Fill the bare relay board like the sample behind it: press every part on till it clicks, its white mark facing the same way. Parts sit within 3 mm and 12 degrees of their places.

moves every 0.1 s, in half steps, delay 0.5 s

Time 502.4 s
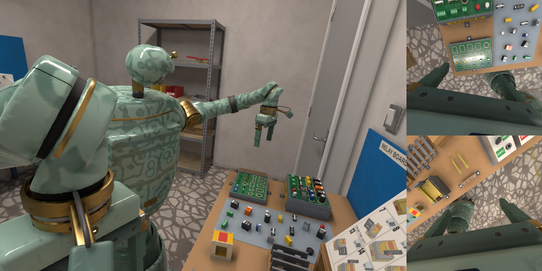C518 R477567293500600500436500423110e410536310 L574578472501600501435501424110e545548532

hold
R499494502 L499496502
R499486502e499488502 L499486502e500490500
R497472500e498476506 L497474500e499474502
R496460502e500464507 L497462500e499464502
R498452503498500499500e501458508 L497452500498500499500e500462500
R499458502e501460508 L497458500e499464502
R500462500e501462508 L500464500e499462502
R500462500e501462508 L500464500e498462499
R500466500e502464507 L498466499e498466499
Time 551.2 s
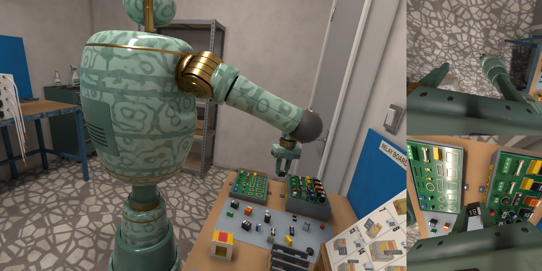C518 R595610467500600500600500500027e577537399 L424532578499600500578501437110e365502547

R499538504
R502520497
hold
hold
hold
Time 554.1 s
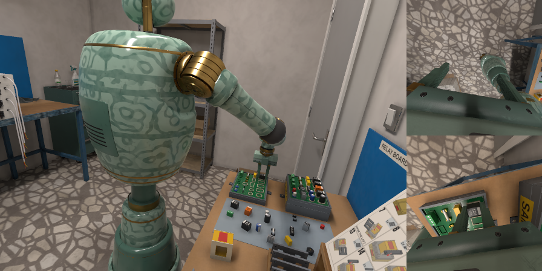C518 R586632493500600500595500468027e567551428 L423532578499600500578501437110e365502547

R498492499
R498492499
R498494499
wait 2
R500502500
R498506499499500502510
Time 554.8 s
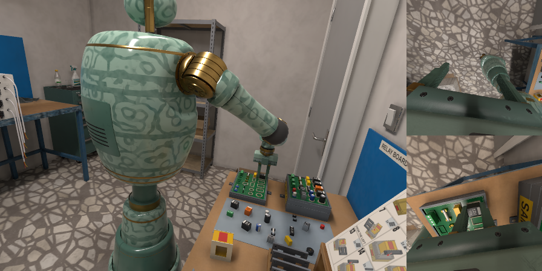C518 R586631493500600500595500468027e567551427 L424532578499600500578501437110e365502547

R498506499500500500506
R498502499500500500500
hold
hold
hold
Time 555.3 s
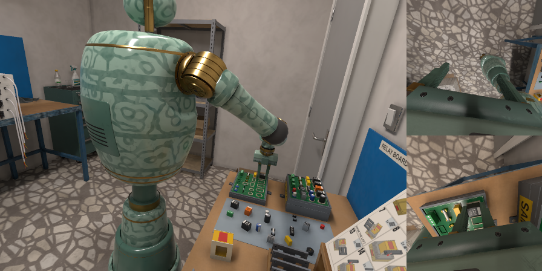C518 R586631493500600500595500468027e567551427 L424532578499600500578501437110e365502547

R500474500
R498450499500498500500
R489452484500490500500
R477470465500480500492
R457488437499466502500
R442496415499452502500
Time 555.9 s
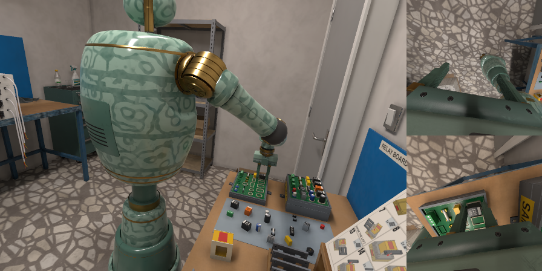C518 R585632493500600500595500468033e567551427 L424532578499600500578501437110e365502547

R432500401499444502500
R429500398499442502500
R430502401499442502500
R430502401499442502500
R431502399499442502500
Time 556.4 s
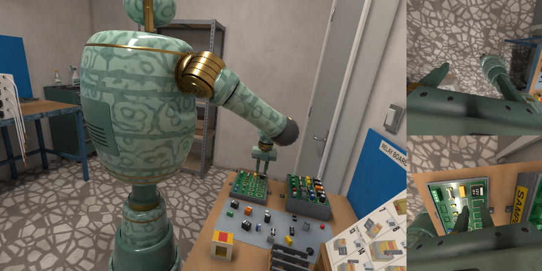C518 R579623484500600500599500486025e572547417 L424532578499600500578501437110e365502547

R431502399499442502500
R431502402499442502500
R431502402500442500500
R433508403500444500500
R438514410499448502500
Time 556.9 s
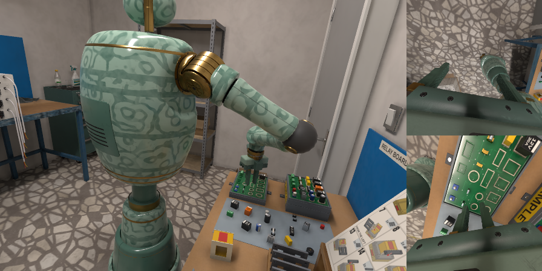C518 R562623458500600500593500537025e573543393 L424532578499600500578501437110e365502547

R454524432499460502500
R472530458499476502500
R487532480500490500500
R495528494
R498516499500500500500
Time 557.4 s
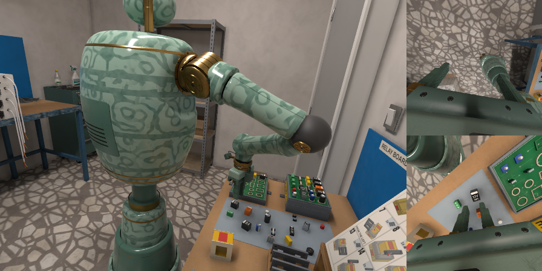C518 R544624433500600501563499578025e570536375 L424532578499600500578501437110e365502547

R500506500
hold
hold
hold
R498510499
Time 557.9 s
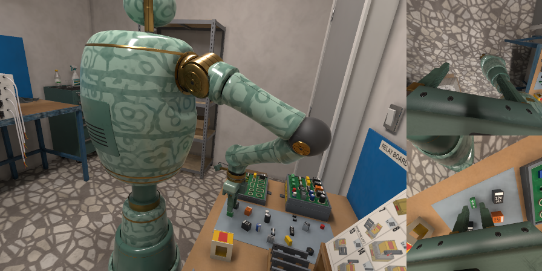C518 R539631425500600501550500587025e568536371 L424532578499600500578501437110e365502547

R496518499498502499500
R496524499
R498524499e502510511
R500516500e501506508
R503506500
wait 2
